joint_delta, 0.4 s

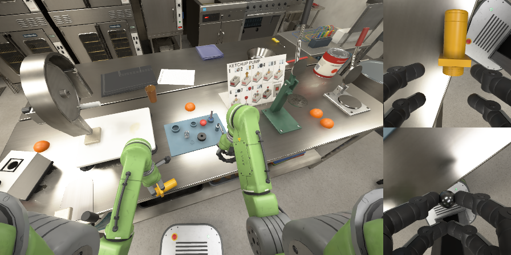R joints -8 -45 96 65 112 158 -131, 401 -153 169, 0 0 -100, -34 -94 0, 14, tips 18 -14 146, 18 15 146, -18 5 146, -18 -6 146. L joints -11 -57 74 98 66 -154 108, 311 153 119, 0 -1 -100, -85 -53 0, 47, tips 18 32 147, 18 -32 147, -18 -32 146, -18 32 146. Torso joints 816. Base. Head 0 53. Camera 105 0 765, 60 -1 -80, -1 -100 0

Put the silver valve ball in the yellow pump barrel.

R499500499501500499501487t500511495i500483493m500485493r500515493 L556486414585478526399501t500500500i500500500m500500500r500500500 B500500500
